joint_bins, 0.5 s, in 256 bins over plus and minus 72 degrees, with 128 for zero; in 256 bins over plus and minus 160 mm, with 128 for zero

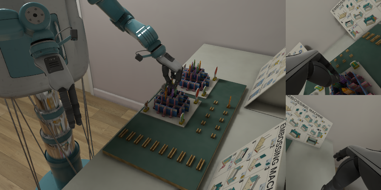R joints 92 12 -93 101 -127 87 -89, 473 19 329, 0 0 -100, 100 0 0, 96, tips 15 -12 123, 21 106 124, 4 106 125. L joints -35 36 21 130 11 -68 50, 294 460 156, 7 4 -100, -80 -60 -8, 0, tips 15 -40 124, 16 -53 125, 6 -45 63. Torso joints 458. Base. Camera 1008 -53 710, -73 38 -56, 48 88 -3

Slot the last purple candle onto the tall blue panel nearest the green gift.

128 128 128 128 128 128 128 255 128 128 128 128 128 128 128 128 128 129 126 125 124 125 131 128 0 128 128 128 128 128 128 128 128 128 128 128 128 128
